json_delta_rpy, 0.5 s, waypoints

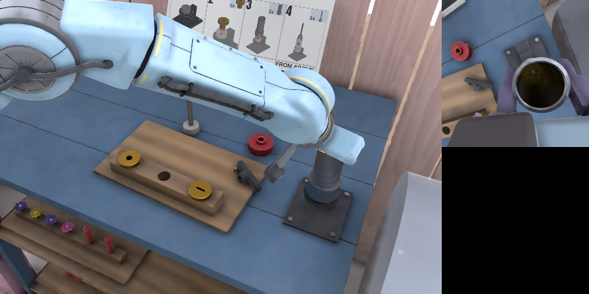R 792 -200 983, 56 23 -80, 38 -93 0, 48. Camera 384 -581 1483, 34 63 -69, 87 -48 -1

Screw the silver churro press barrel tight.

{"arm": {"position": {"x": 17.3, "y": -1.3, "z": -1.6}, "rotation": {"roll": -0.6, "pitch": 0.6, "yaw": -40.4}, "grip": 0.53}}
